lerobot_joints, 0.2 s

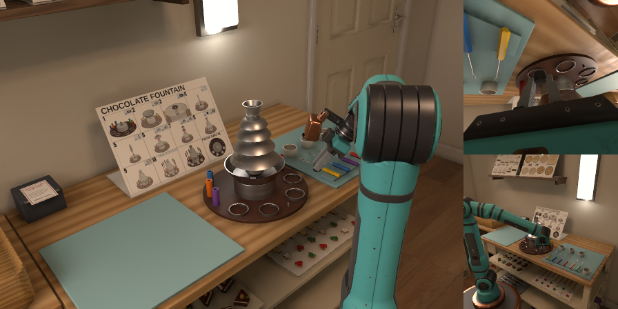R joints 66 -11 125 37 73 -109, 360 -352 84, 50 28 -82, -49 87 -1, 23. Camera -136 676 729, 56 -69 -47, -79 -61 -5
{"j1.pos": 65.7, "j2.pos": -10.7, "j3.pos": 125.0, "j4.pos": 36.8, "j5.pos": 72.8, "j6.pos": -108.7, "grip.pos": 21}

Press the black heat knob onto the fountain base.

{"j1.pos": 61.1, "j2.pos": -14.4, "j3.pos": 128.5, "j4.pos": 36.4, "j5.pos": 75.0, "j6.pos": -110.7, "grip.pos": 12}
